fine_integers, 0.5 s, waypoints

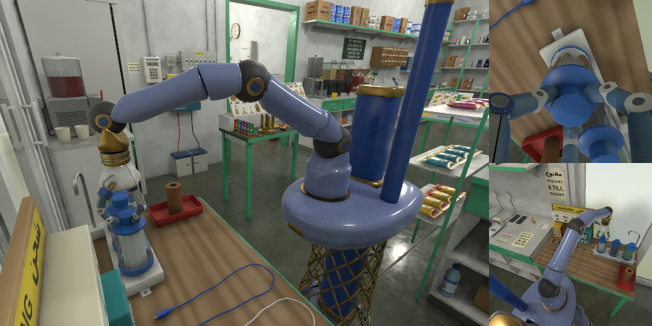R 639 -155 200, 0 0 -100, 56 -83 0, 37, tips 0 -25 145, 23 13 145, -24 14 145. Base. Camera 696 449 559, -53 -77 -37, -83 56 1
63862,-15532,19959,-30042,-9123,56,3659,0,-2515,14505,2275,1276,14459,-2395,1382,14500,0,0,0

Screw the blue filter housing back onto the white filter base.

64032,-15740,19707,-30403,8054,95,2206,0,-223,13382,-437,-165,12960,305,-517,12800,5,-2,3
